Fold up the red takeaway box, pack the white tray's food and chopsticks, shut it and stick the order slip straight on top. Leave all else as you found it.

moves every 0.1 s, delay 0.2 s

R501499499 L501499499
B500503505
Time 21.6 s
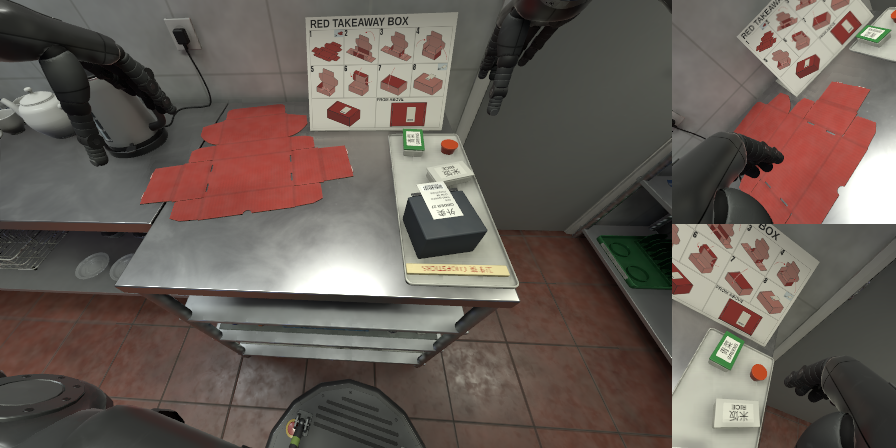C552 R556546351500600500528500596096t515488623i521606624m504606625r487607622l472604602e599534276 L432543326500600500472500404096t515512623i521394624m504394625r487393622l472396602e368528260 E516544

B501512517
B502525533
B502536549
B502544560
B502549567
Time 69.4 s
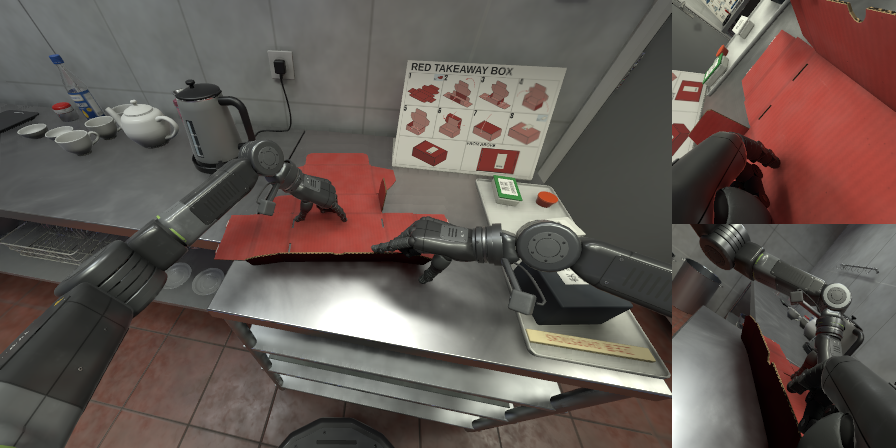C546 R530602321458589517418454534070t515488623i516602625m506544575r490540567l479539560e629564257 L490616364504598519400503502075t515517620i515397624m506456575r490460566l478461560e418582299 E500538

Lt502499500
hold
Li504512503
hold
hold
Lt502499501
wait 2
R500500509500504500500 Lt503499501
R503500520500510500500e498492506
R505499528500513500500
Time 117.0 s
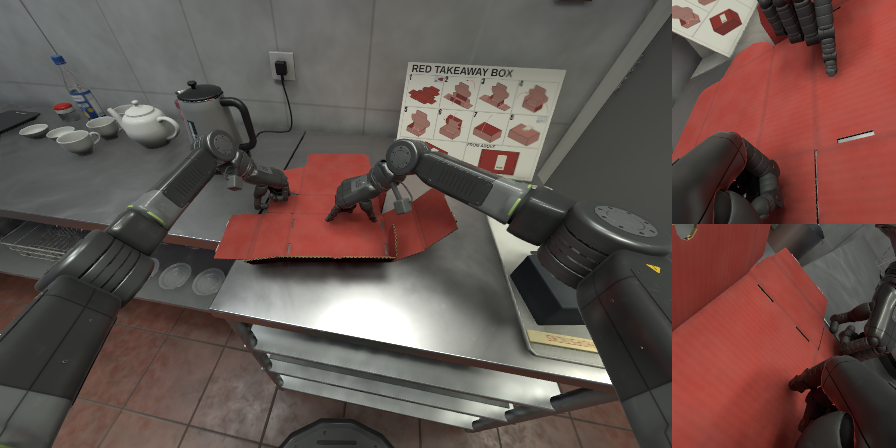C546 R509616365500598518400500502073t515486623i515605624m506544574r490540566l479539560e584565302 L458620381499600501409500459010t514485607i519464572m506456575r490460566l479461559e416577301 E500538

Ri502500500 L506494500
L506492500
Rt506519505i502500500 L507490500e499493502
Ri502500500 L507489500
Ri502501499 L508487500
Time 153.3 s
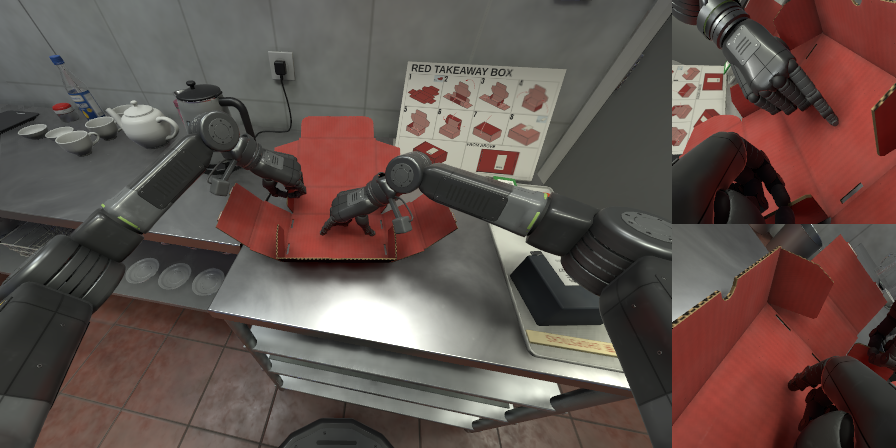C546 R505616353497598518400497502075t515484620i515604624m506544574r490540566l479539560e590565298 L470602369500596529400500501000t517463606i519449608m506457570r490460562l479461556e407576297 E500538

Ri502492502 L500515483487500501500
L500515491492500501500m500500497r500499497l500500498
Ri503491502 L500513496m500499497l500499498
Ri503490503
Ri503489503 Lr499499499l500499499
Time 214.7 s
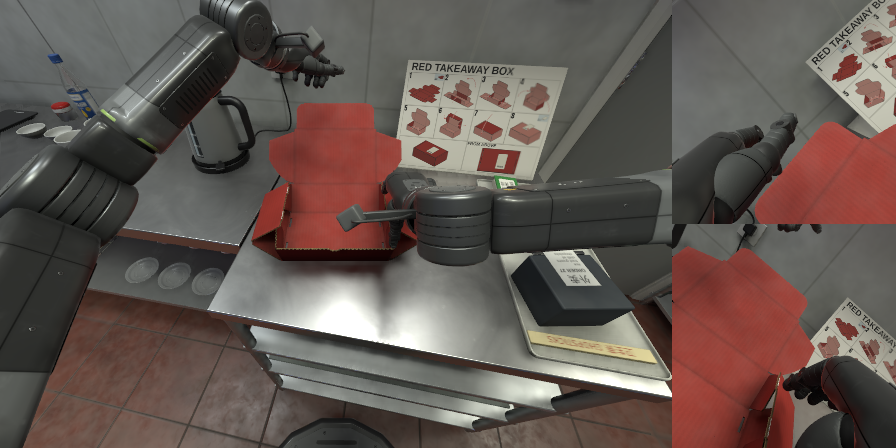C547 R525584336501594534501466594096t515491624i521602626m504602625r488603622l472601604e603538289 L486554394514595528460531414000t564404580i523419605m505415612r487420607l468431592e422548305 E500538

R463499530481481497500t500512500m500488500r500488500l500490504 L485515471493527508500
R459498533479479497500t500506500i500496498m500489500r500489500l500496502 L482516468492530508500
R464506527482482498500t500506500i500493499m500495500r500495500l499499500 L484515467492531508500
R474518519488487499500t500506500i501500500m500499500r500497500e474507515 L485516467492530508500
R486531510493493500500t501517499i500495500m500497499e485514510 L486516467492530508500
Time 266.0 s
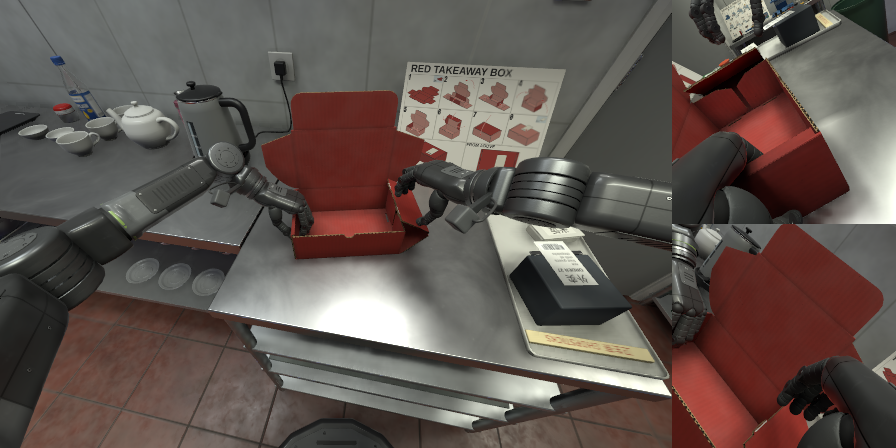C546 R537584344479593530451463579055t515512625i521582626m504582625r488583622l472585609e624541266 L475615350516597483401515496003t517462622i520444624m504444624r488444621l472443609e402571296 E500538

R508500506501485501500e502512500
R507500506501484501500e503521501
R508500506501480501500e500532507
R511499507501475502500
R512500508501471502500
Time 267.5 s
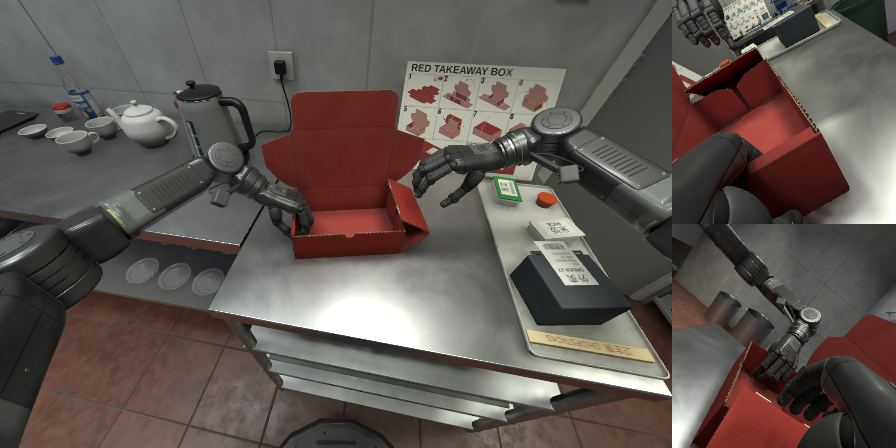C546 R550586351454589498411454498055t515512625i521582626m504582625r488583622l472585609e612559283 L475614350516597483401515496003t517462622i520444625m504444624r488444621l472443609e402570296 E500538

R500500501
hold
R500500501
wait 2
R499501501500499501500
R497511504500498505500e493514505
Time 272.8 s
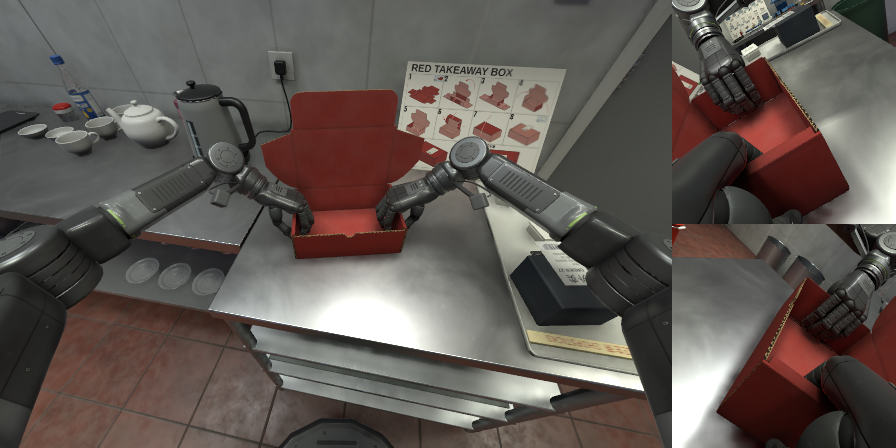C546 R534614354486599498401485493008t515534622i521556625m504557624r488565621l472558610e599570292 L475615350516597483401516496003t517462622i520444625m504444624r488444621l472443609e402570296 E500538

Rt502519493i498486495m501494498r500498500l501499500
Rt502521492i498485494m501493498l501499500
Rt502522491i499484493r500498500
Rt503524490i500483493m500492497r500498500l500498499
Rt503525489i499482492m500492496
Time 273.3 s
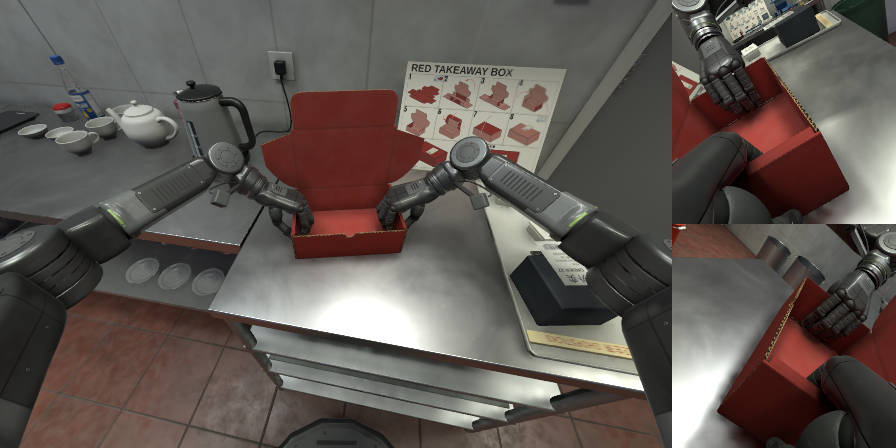C546 R534614354486599497401485493004t515535623i519554625m504555625r488563621l473557609e599570292 L475615350516597483401516496003t517462622i520444625m504444624r488444621l472443609e402570296 E500538

R500500499499500499500t503527489i497481492m500491496r500498500
R500499500496500499500t503528488r500498499l500499500
R500499500494500499500t503529487i496481491m501491496r500498499
R501500500493500500500t503530486i495480491r500498500
R501500500493500500500t503531485i495479490m501491495r500499500
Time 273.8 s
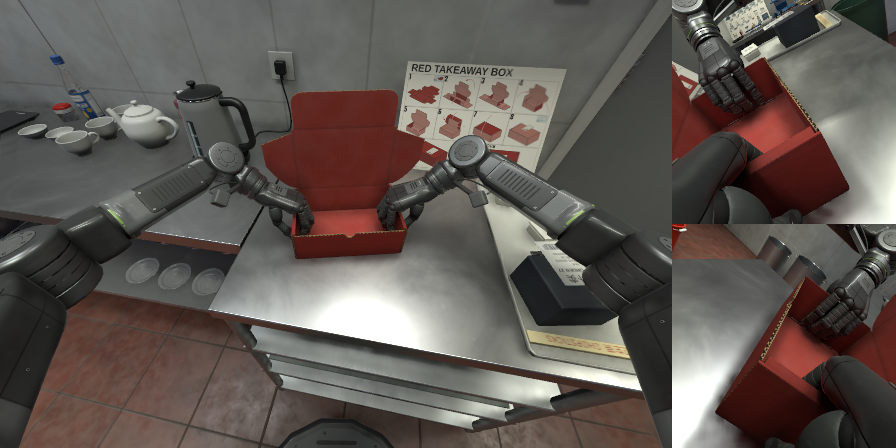C546 R534614354486599494401486494003t516535623i524553626m503554625r488560620l473556609e598570292 L475615350516597483401515496003t517462622i520444625m504444624r488444621l472443609e402570296 E500538

R500500501493500500500
R500500501493500499500i498478489m501490495r500498500l500498500
R500500501493500499500
R500500501494500499500
R500502501496500499500
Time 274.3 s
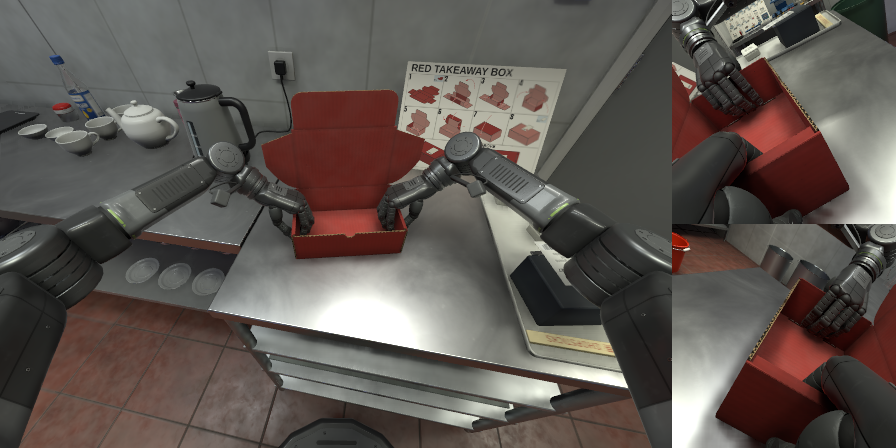C546 R534614354487598483401486495003t515535623i521553626m504554625r488558620l472556609e593570295 L475615350516597483401515496003t517462622i520444625m504444624r488444621l472443609e403570296 E500538

R500503501t505531485r500498500l500498499
R500505500497501500500
R500505500497501500500
hold
hold
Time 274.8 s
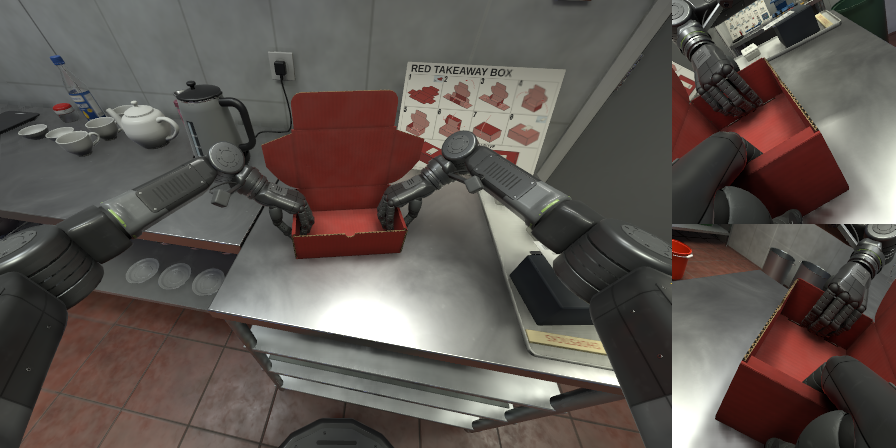C546 R534614354487597479401486495003t515535623i521553626m504554625r488555621l472555609e590570297 L475615350516597483401515496003t517462622i520444625m504444624r488444621l472443609e403570297 E500538

R501507500
R501509500
R501511500
R500513500
Ri498480490r500498499
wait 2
Lt501486495i500509497m500504499
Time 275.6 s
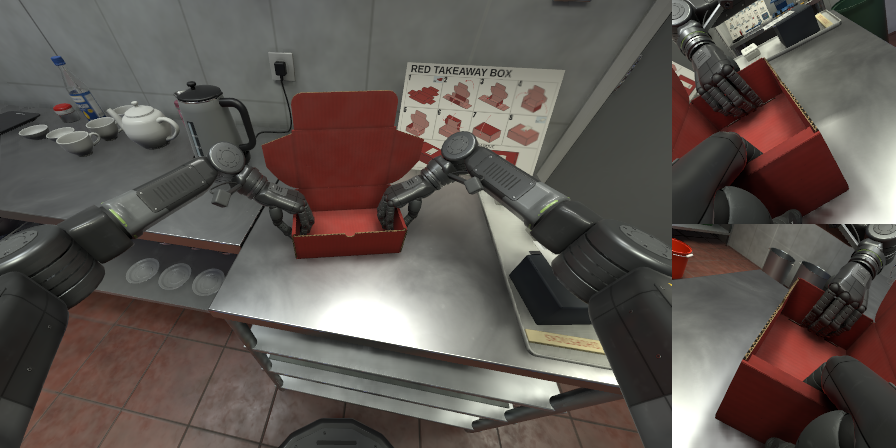C546 R534615355487597480401486495003t516535623i522553626m504553625r488555620l472555609e590570298 L475615350516597483401515496003t516462622i520444625m504444624r488444621l472443609e403570297 E500538

Lt499500500i500501500m500501500r500501500l500499500
Lt500501500i500499500m500499500r500499500
Lt500501500i500499500m500498500r500498500l500498500
Lt500501500i500498500m500498500r500497500l500497500
Lt500502500i500497500m500497500r500497500
Lt500510501i500490500m500491500r500490500l501486500
Lt499517501i501484499m500486500r500490500l501484500
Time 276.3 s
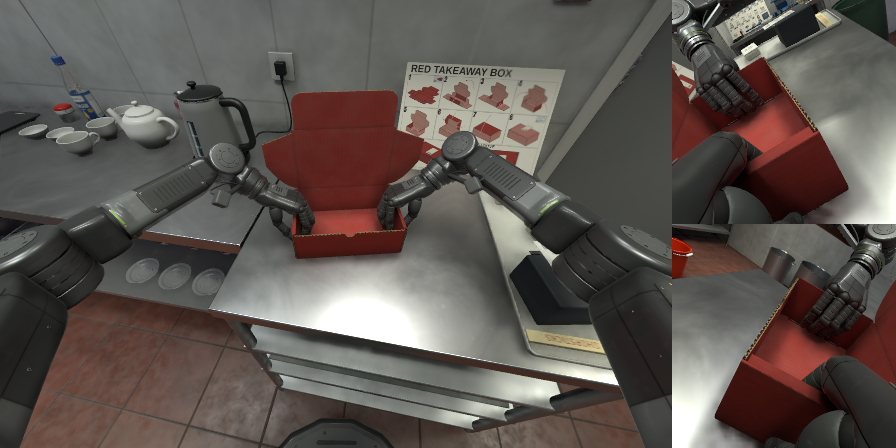C546 R534614355487597480401486495003t516535623i523553626m504553625r488555620l472555609e590570298 L475615350516597483401515496008t516465622i520441625m504442624r488442621l471441609e403570297 E500538

Lt499513501i501488500m500487500r500489500l501485500
Lt499507501m500492501r500492500l502490499
Lt499506502m500497501r500494500l501497500
Lr499496500l501501500
Lt499507501r500499500
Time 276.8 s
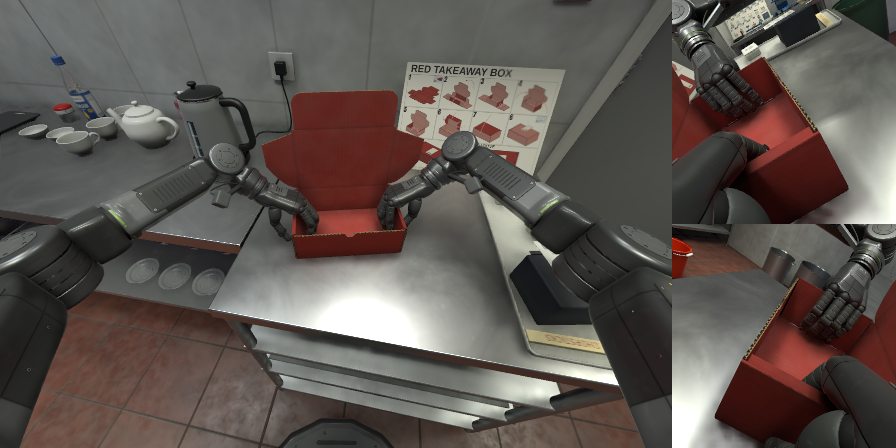C546 R534614355487597480401486495003t516535623i523553626m504553625r488555620l472555609e590570298 L476615350516597483401515495036t516477623i521426625m504426625r488427621l472422609e403570297 E500538

Lt499508501
L499507499t499509501i501501500r500501500
L499502499498499500500t499509501
L500497499500497500500t499510501
L501492499501497500500
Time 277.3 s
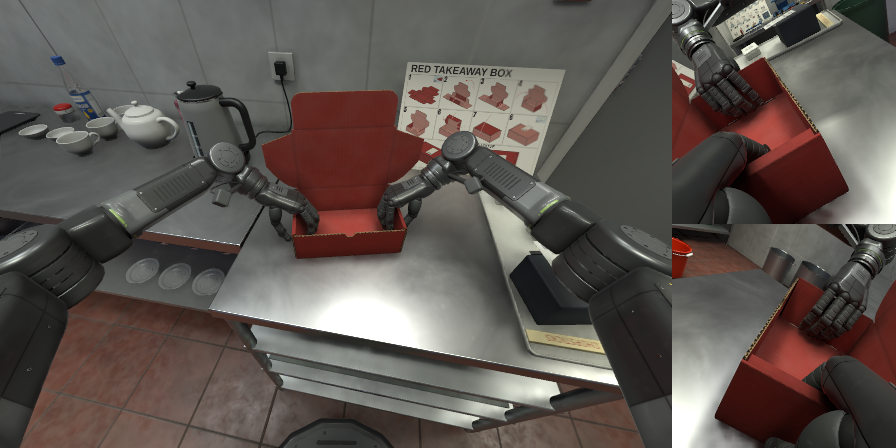C546 R534614355487597480401486495003t516535623i523553626m504553625r488555620l472555609e590570298 L476615350516597482401515495038t515477624i521425625m504425625r488424621l472423609e403570297 E500538

L501481499504498501500t500501500i500501500m501501500
L500468499508499501500t501496499
L499460498510499501500t501495499
L498460498508500502500m500502499e490477497
L497465498497501506500t500498500
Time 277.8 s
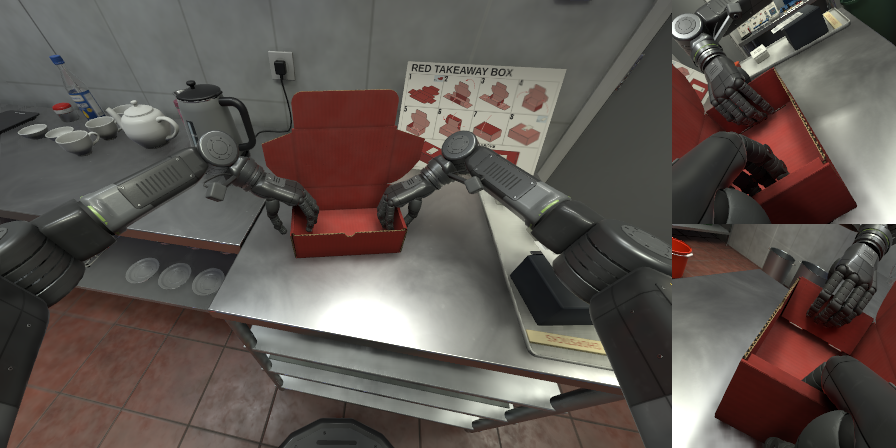C546 R534614354487597480401486495003t516535623i523553626m504553625r488555620l472555609e590570297 L476605350515598491401515493044t514484624i522426625m504425626r487425621l473423609e399567295 E500538

L494473500483502510500
L495482501479502510500m500499500
L497492501487502506500
L499498500
hold
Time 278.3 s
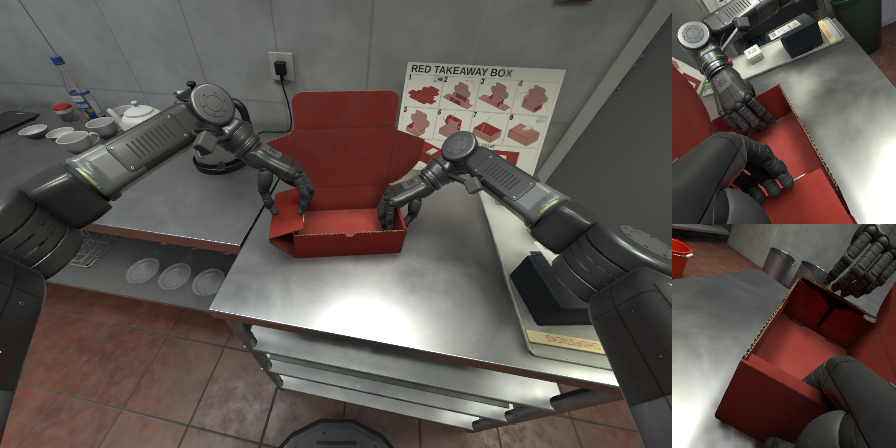C546 R534615355487597480401486495003t516535623i523553626m504553625r488555620l472555609e590570297 L473591349504597476400502494040t515481624i522426625m504426625r487425621l473423609e403556299 E500538

hold
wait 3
L500501501
hold
hold
L500500500
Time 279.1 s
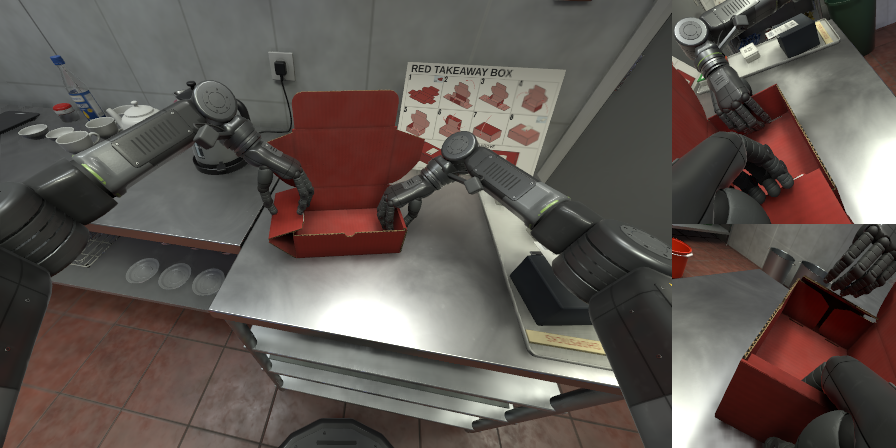C546 R534615355487597480401486495003t516535623i523553626m504553625r488555620l472555609e590570297 L473591349503597475400501494040t515481624i522426625m504425625r487425621l473423609e405556300 E500538

hold
Rt503528487i497482491m500491496l500499500
Rt502522491i497485493m500493497r501500500
Rt501517494i499487495m501495498r500500501
R501514500t501514495i500489496r500501501
R501515500t501512497i499490497m500496499
R502516500t500510497i499491497m500497499r500499500
R502517500t500509498i499492497
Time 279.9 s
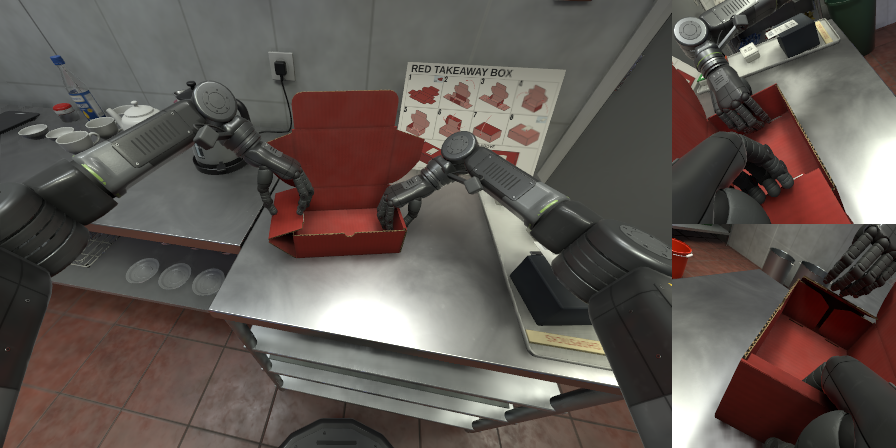C546 R534615355487597480401486495004t516535623i522553626m505553625r488555621l472555609e590570298 L473592349503597475400501494040t515481624i522426625m504425625r487425621l473423609e405556300 E500538

Ri499493497
R502517500t499509498i499494497m500498500
Rt499509498
hold
Rt500509497
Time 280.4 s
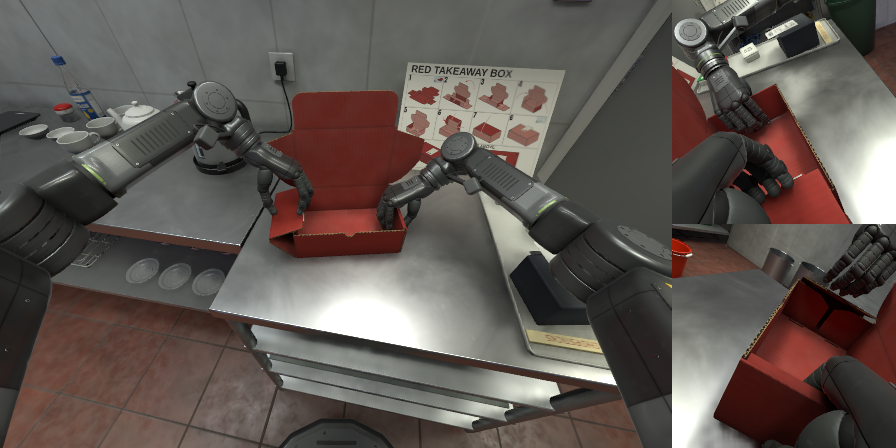C546 R534615355487597481401485495005t516533624i521552626m505552624r488554621l472554609e589570298 L473591349503597475400501494040t515481624i522426625m504425625r487425621l473423609e405556300 E500538

Rt500508497 L505494500
L511482498
L517472497
Ri500495499m500500501 L520468496
L516475497e508485504
L509487499
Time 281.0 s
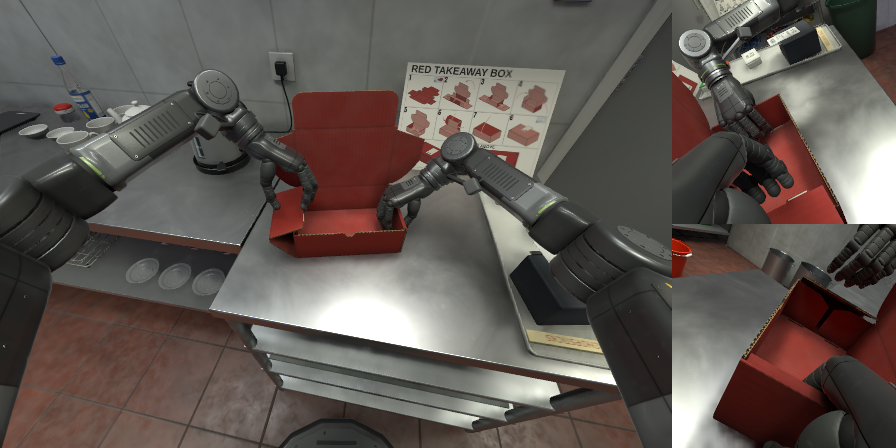C546 R534615355486597481401485495005t516532624i521552625m505552623r488554621l472554609e589570298 L476585348503597475400501494040t515481624i522426625m504425625r487425621l473423609e407553301 E500538

hold
hold
L500501502
hold
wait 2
L500501503
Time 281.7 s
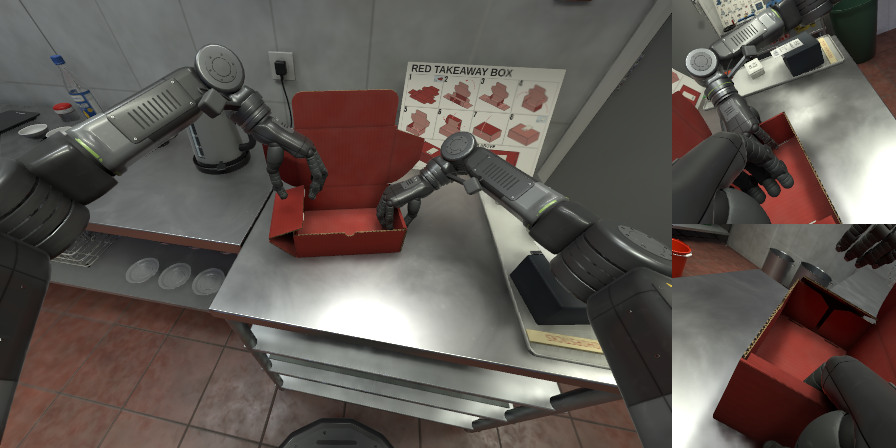C546 R534615355486597481401485495005t516532624i522552626m505552623r488554621l472554609e589570298 L480579346503597475400501494040t515481624i522426625m504425625r487425621l473423609e409549302 E500538

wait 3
Lt500501500i499498500m500501500
Lt500507502i498490502m500509496r500506498l500501500
Lt500518501i496480501m501524480r501521488l502516497
Lt500525499i495474498m501529460r502532468l506534481
Lt501523497i496480496m501519460r502527454l506534463
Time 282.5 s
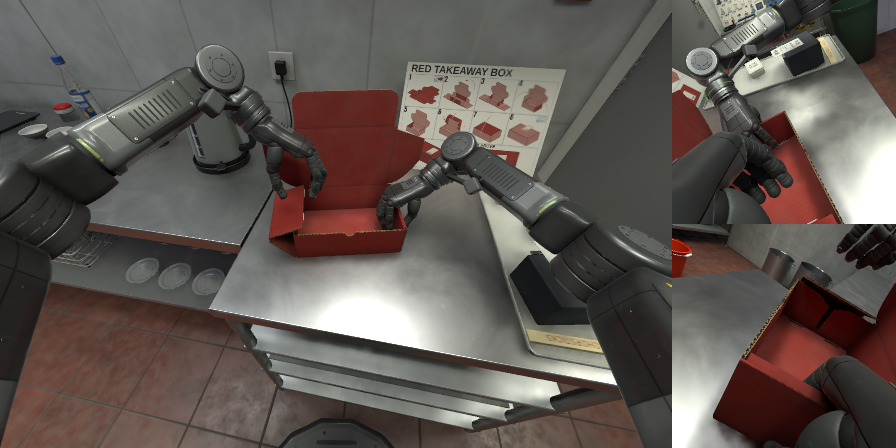C546 R534615355486597481401485495005t516532624i522552626m505552623r488554621l472554609e589570298 L480579347503597475400501494043t515483625i521422626m504428624r487426621l473423609e409549302 E500538

Lm500506477r501512461l503519458
Li499496499m501502491r501502479l500504472
Lm501500495
Lt500501500m501500495l500499497
Lm500499497r500499499l501500498
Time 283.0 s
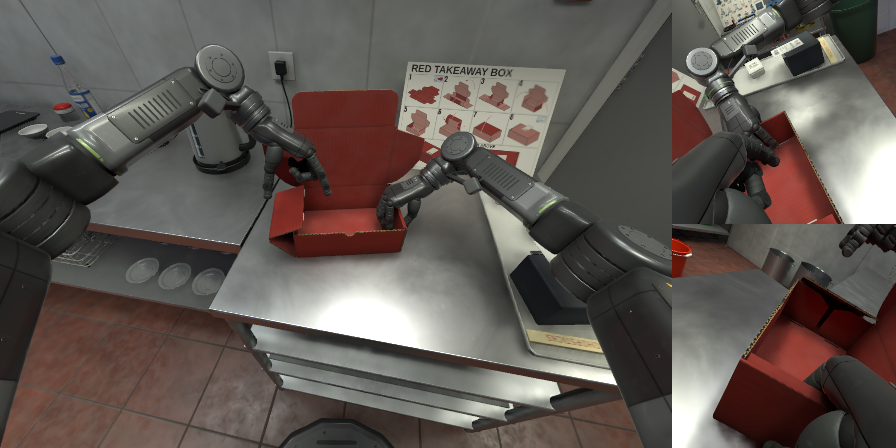C546 R534615355486597481401485495005t516532624i522552626m505552623r488554621l472554609e589570298 L480579347503597475400501494070t515511623i515395623m505457579r490460568l478462564e409549302 E500538

hold
R503515500t500513497i499493497m499499500 L513502500505501500500
R503512500t500515496i499492496m500498500 L535505496514504500500
R503510500m500498500 L553507492522506500500e509498504
R503507500495501499500 L560508491525507499500e514496506
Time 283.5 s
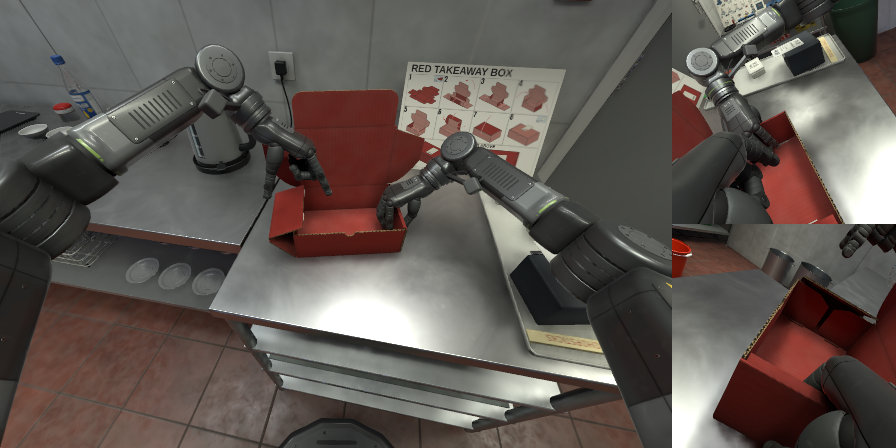C546 R534615355486597481401485495005t516532624i522552626m505552623r488554621l472554609e589570298 L480579347503597475400501494072t515512623i515394624m506456574r490460566l479461560e409550302 E500538

R503504500 L560507491525507499500e517495506
R502502499 L559508490526507499500e521496507
R502499499 L557510490524507499500e525497508
R501497498496501500500 L553514491521506498500e527500508
R501497498 L545521496515504498500
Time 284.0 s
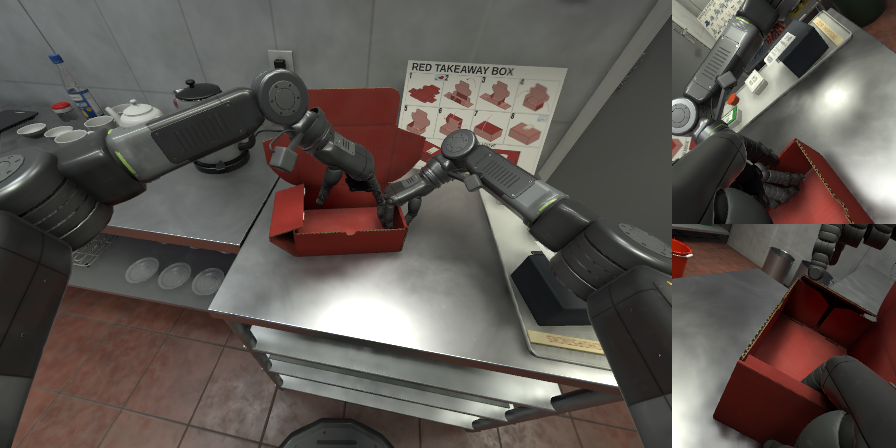C546 R534614355487597479401486495005t516533624i522552625m504553624r488554621l472554609e589569297 L506582344502599512400502505072t515512623i515394624m506456574r490460566l479461559e417548304 E500538

L536529499
R499499498 L523533502
L510532502
L502523501
R499499498499500500500 L499512499
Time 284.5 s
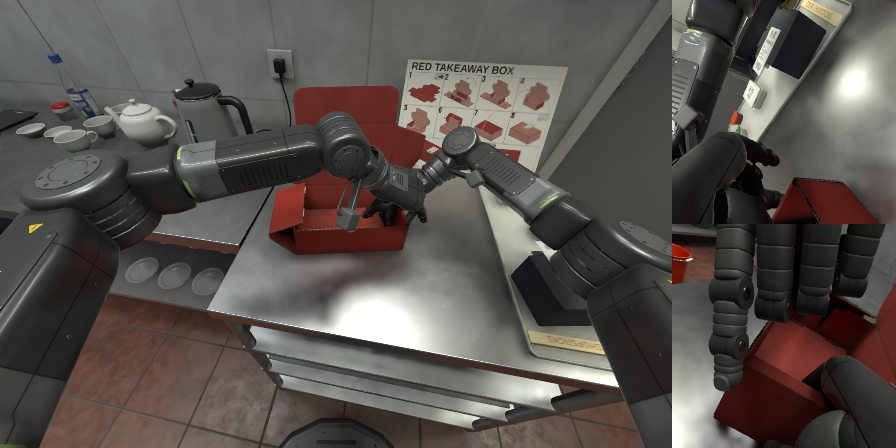C547 R534613354487596477401486496005t516533624i522552625m504553624r488554621l472555609e588569297 L529594342506593536401501513072t515512623i515394624m506456574r490460566l479461559e429551307 E500538

hold
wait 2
R499500499
hold
L498499498
L498498497
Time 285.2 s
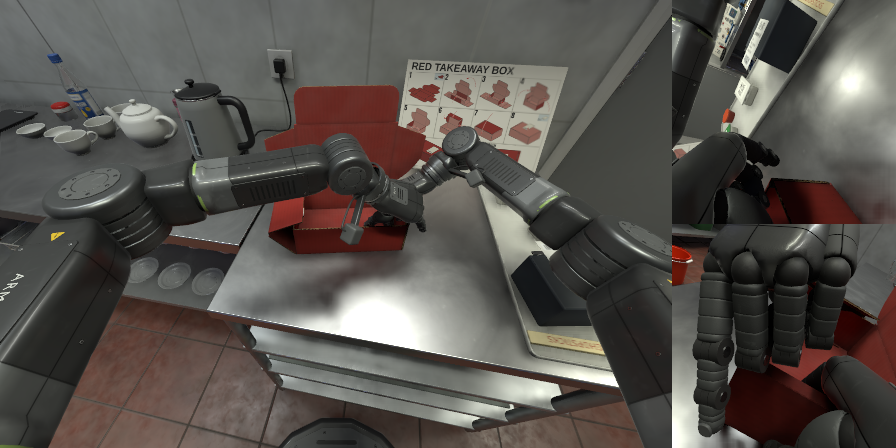C547 R534613354487596476401486496005t516533624i522552625m504553624r488554621l472554609e588569297 L530600343506593537401501513072t515512623i515394624m506456574r490460566l479461559e430555307 E500538

Rt501514496m500496499r500499500
hold
hold
hold
R499500498500500500500 L499505502500499501500
R499501498501500500500 L498509504500499502500
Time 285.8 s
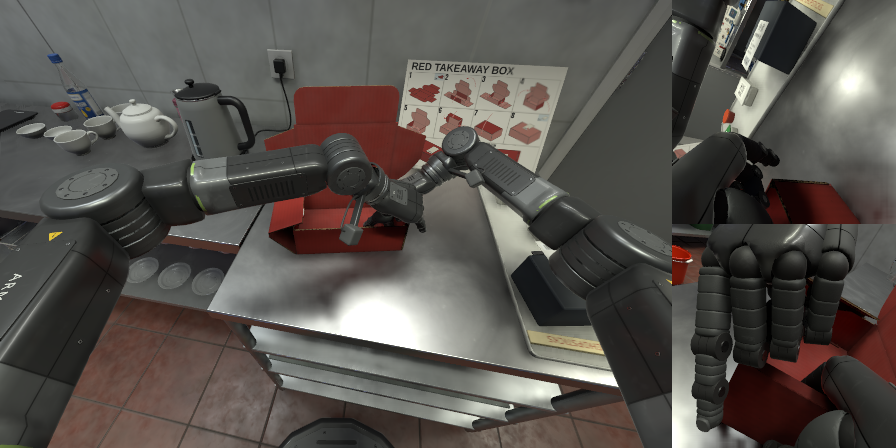C547 R534613354487596476401486496005t516533624i522552625m504552625r488554621l472554609e588569297 L530600342506593537401501513072t515512623i515394624m506456574r490460566l479461559e430555307 E500538

L499510503
L499508500
L499508499e501502500
Rt502515495m500496498r500499500 L498509500m500500501
L498508500m500500502
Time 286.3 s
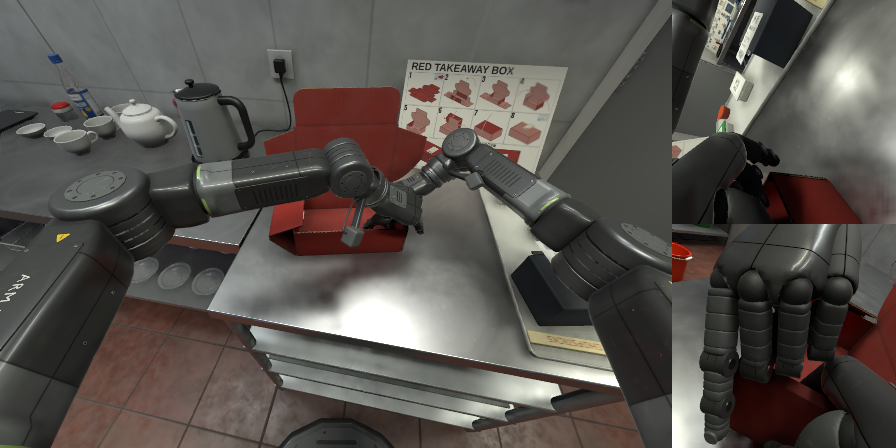C547 R534614354487597478401486496005t516532624i522552625m504552625r488554621l472554609e589569297 L530603344504593537401500512072t515512623i515394624m506456573r490460566l479461559e431556307 E500538

hold
L497508500m500500503
hold
Lm500500504
hold
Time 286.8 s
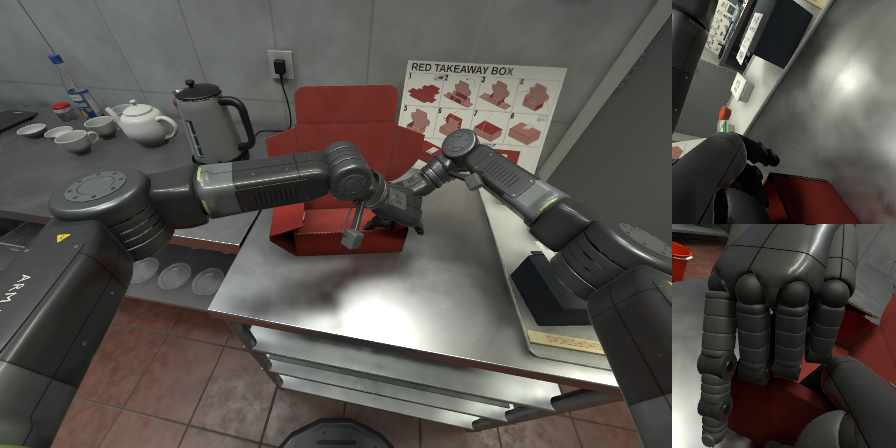C546 R534614354487597478401486496005t516532624i522552625m504552625r488553621l472554609e589569297 L530604344506593537401501513072t515512623i515394624m506457572r490460566l479461559e431556307 E500538

L497510500
L498511500m500499504
L498513500
Rt503515495i498493497m501495497 L498514500
L498515500m499499505
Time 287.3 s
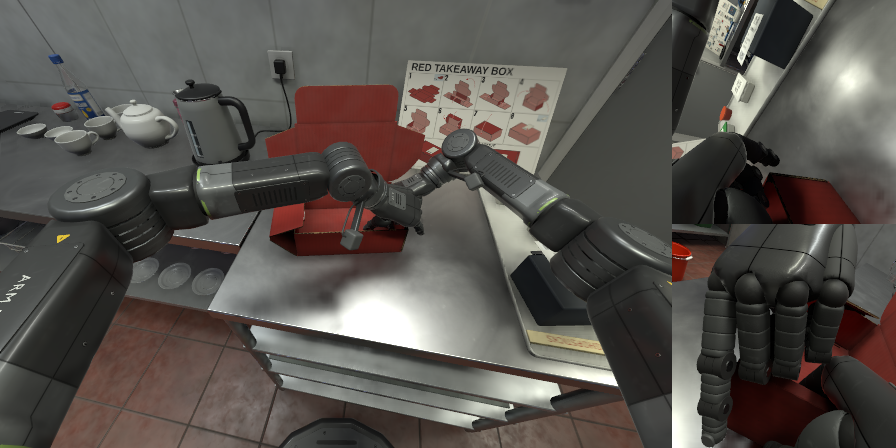C546 R534614354487597478401486496005t516532624i522552625m504552625r488553621l472554609e589569297 L531604344506593537401502513071t515512623i515394624m507457573r490460566l479461559e430556307 E500538

L497516501
hold
R499498500500500500500
Lm499498506
hold
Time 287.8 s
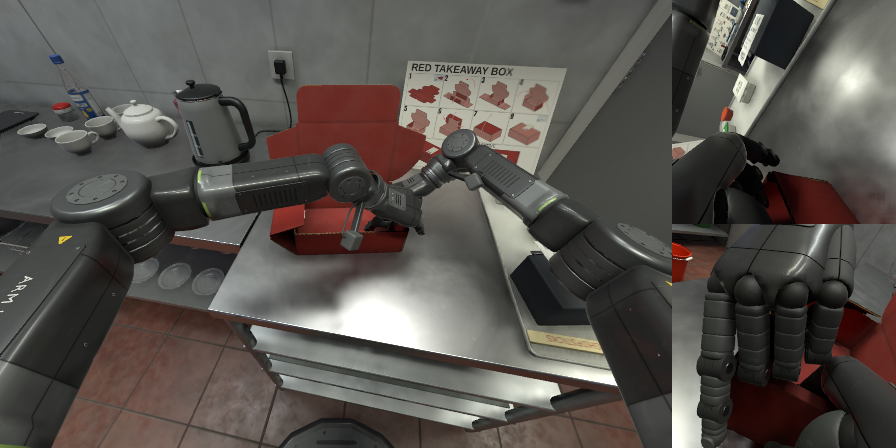C546 R534614354487597477401486496005t515532624i520552625m505552625r488553621l472554609e589570298 L531604344507592538401502513071t515512623i515394624m506457573r490460566l479461559e431557308 E500538

Rt504519493i500491497m500494496r500499499
Rt505530487i500485494m500491495r500497499 Lm500498506
Rt506534484i499483492m500490494l501499500
Rt506536483i497481491m500488494 Lm500498506
Rr501497499
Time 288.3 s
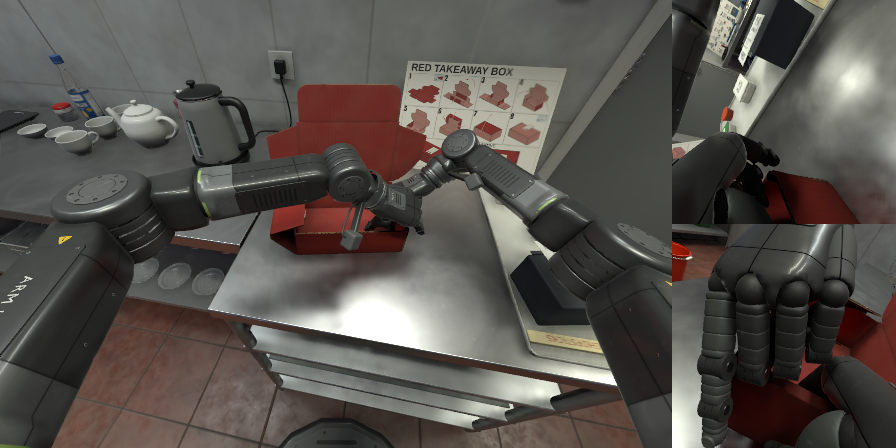C546 R534614355487597478401486496004t516533624i523552625m505552624r488553621l472554609e589570298 L531604344507592537401503513072t515512623i515394624m506457573r490460566l479461559e430557308 E500538

Rm502489494l500499500 Lm500499507
hold
hold
hold
hold
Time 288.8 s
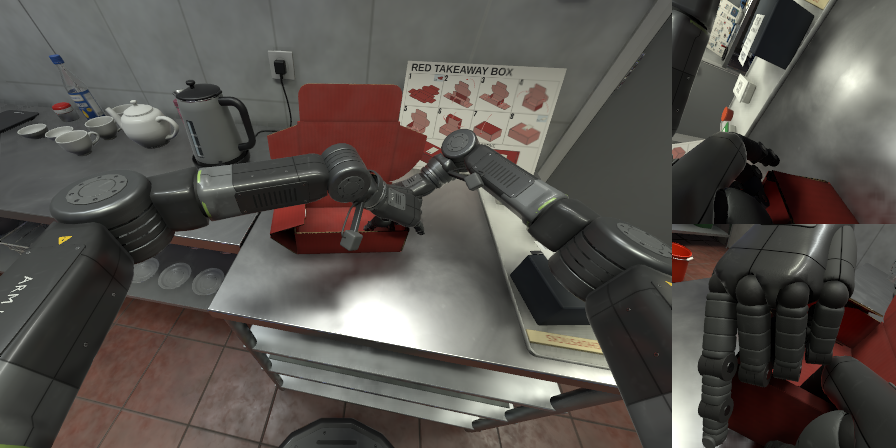C546 R534614354487597477401486496003t515533624i519551625m503551625r488552621l473553609e588570298 L531604344507592537401503513071t515512623i515394624m507457574r490460566l479461559e430557308 E500538

Rt506529488i500486494m502490495r500498499
Rt506524491i500489495m501492495r500499500l499500500 Lm499498505
Rt506520493i501491497m501493496
Rt505517494i501492497r499500500
Rt505515496i501493498m501494497l501499500 L497517500
Rt504514496i500494498
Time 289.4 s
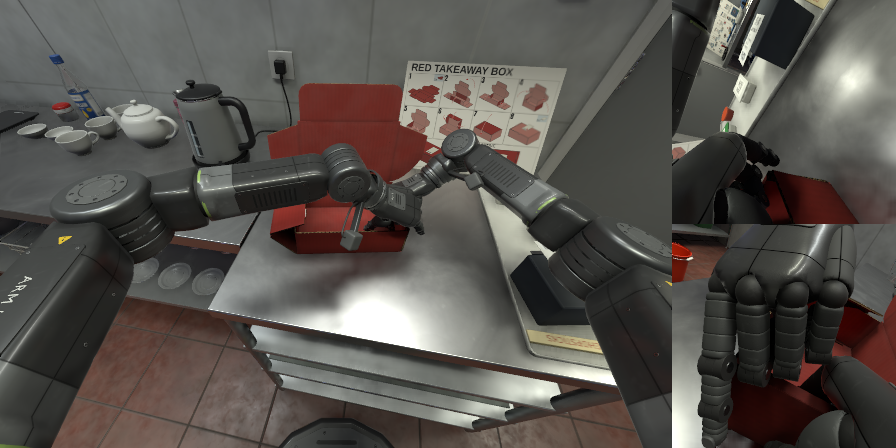C546 R534614354487597477401486496004t515532624i520551625m504551625r488552621l472553609e588569298 L531604344507592538401503513072t515512623i515394624m506457574r490460566l479461559e430557308 E500538

Rt504513496i499495498m499495497 L497518499
Rt504513496r501499500 L497519500
Rt504512497i499496499m500496498l499500500 L497520500
L497521500
Rt504512497l500499500
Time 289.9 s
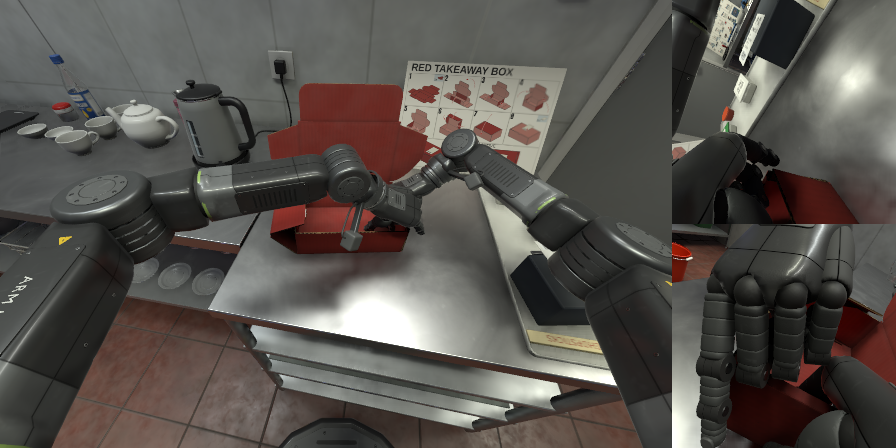C546 R534614355487597477401486496005t516531624i521551626m504551625r487552621l473553609e588569298 L531604344508592538401503513072t515512623i515394624m506457574r490460566l479461559e430557308 E500538

hold
Rt504511497
Rl500499500
Rl499499500 Lm500499506
hold
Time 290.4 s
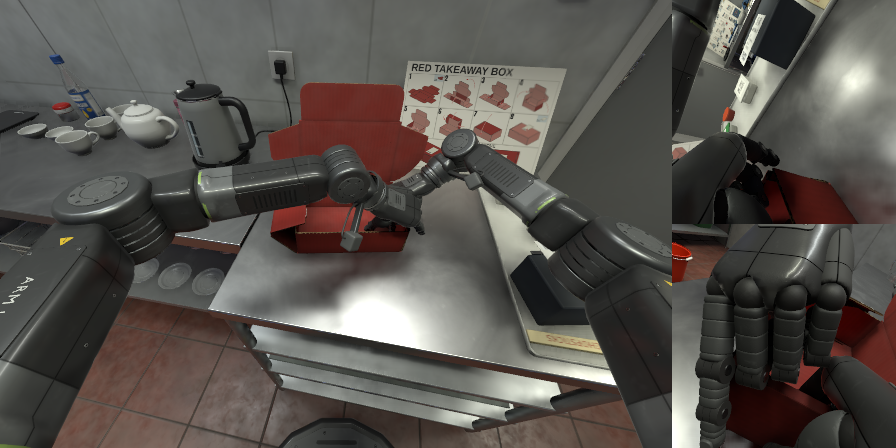C546 R534614355487597477401486496006t516531625i521551626m504551625r488552622l472552609e588569298 L531604345508592538401504513072t515512623i515394624m506457573r490460566l479461559e430558308 E500538

hold
L496521500
L496522500m499500506
hold
hold
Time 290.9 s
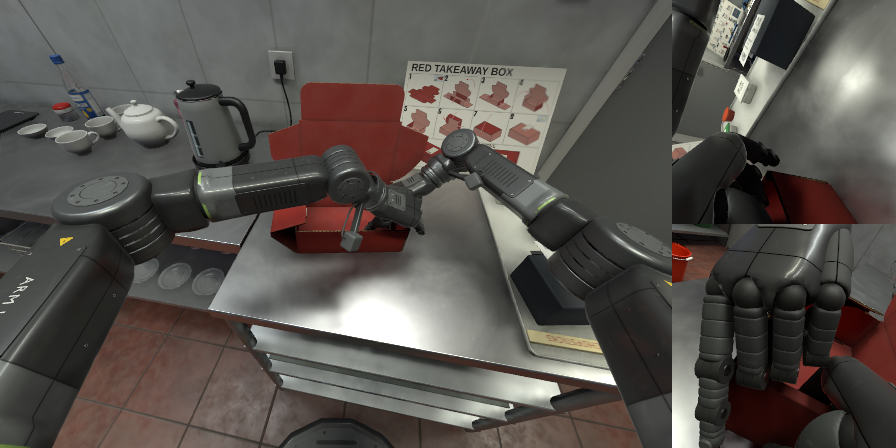C546 R534614355487597477401486496006t516531625i521551626m504551625r488552622l471552610e588569298 L531604344508592538401504513072t515512623i515394624m507457574r490460566l479461559e430558308 E500538

L497517500
L497512499
L497507500
L498502500m499498506
R500498499 L498497500
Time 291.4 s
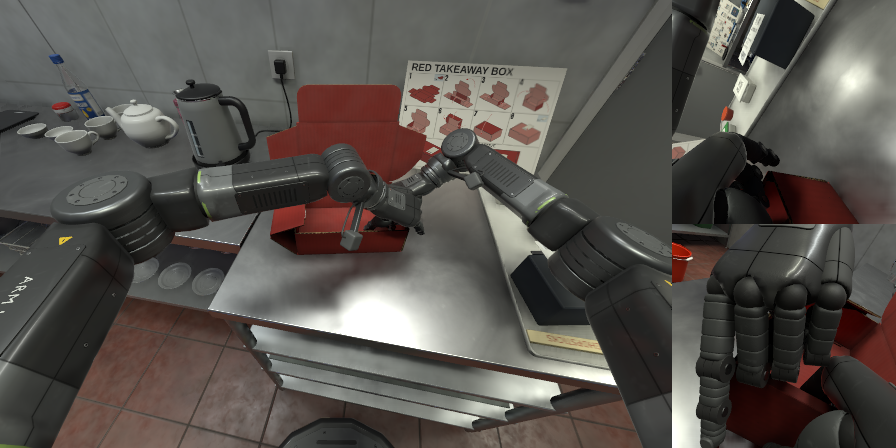C546 R534614354487597477401486496006t516531625i521551626m504551625r488552622l471552610e588569298 L531604344507593537401503512071t515512623i515394624m506458574r490460566l479461559e430557307 E500538

L499494499
L500494499
Rt502511497m500497498l501498500 Lm501500498
Lm501501495
hold
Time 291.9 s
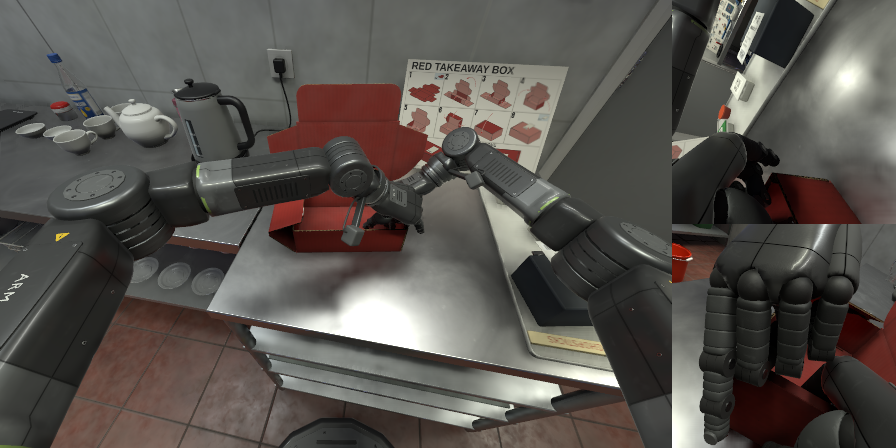C547 R534613354487597477401486496005t517531625i521552626m504551625r488552621l471551609e589569297 L530602344504593536401500512072t515512623i515394624m505456580r490460566l479461559e431555307 E500538

hold
Rt501505499i500498499m500499499l500499500 L499487499m500500499
Rt499500500i500501500m500500501l500501500 L498475499e500485500
Rt500499500m500501500r500501500 L494467499499500499500
Rt500499500i500503501m500502500r500502500l500503500 L487469500498500499500
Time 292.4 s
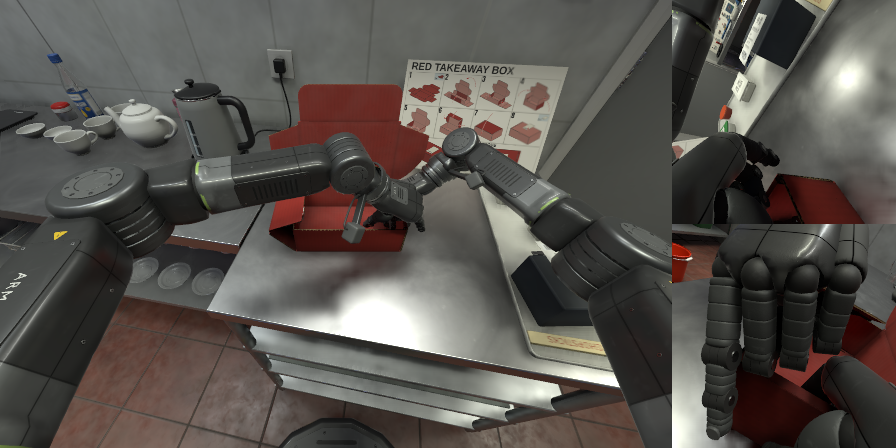C547 R534613354487597477401486496006t517530625i521552626m504551624r488552621l472550610e589569297 L530599344504593537401500512072t515512623i515394624m506457575r490460566l479461559e431554307 E500538

Rt501499500i500504501m500503500r500503500l500503500 L472471503494500497500
Rt501498499i500505500m500504500r500504500l500504500 L457473505491500496500
Rt500494499i500511499m500511500r500511500l499511500 L448476506489499495500
Rt499495499i500514500m500511500r500511500l500515500 L447476506490499495500e465501489
Rt499498500m500508501l501511500 L447478507490499495500e467501488
